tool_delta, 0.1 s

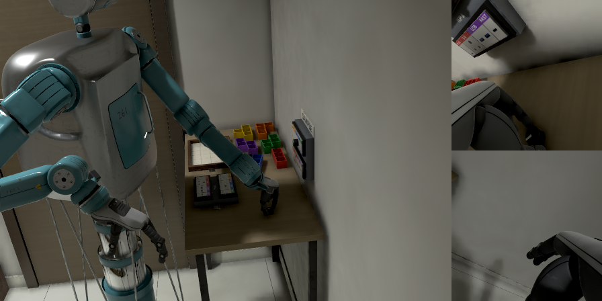R -242 605 796, 0 100 0, 98 0 -21, 96, tips 15 -12 123, 21 106 124, 4 106 125. L 74 824 1267, -1 100 0, -57 0 -82, 18, tips 15 -24 124, 15 -70 125, 6 -44 75. Base. Camera 841, -4 43 90, 100 8 0

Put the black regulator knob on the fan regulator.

R500500500 L500500503500500500499t500500500i500500500m500500500
